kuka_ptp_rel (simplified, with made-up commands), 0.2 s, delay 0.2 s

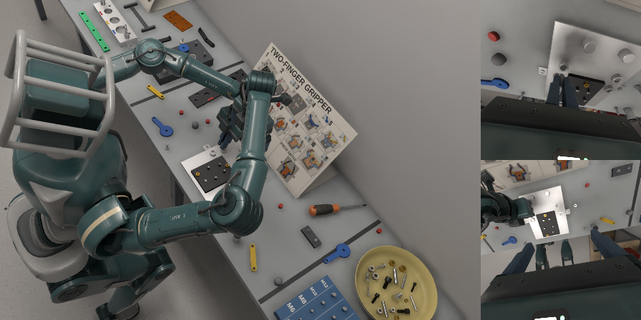R joints 138 34 -113 89 -52 97 -131, 442 -173 1086, 0 0 -100, 0 -100 0, 110. L joints 101 -4 -110 55 -55 91 -127, 478 -39 860, -31 1 -95, -1 -100 0, 7. Torso joints 278. Base. Camera -42 -629 1995, 39 38 -84, 81 -57 13

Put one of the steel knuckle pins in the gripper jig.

R: PTP_REL {A1 -0.02, A2 0.03, A3 -0.01, A4 -0.02, A5 -0.01, A6 0.00, A7 -0.05}
L: PTP_REL {A1 -0.07, A2 -0.13, A3 -0.01, A4 -0.19, A5 -0.02, A6 0.04, A7 -0.03}
L: GRIP(0.0)
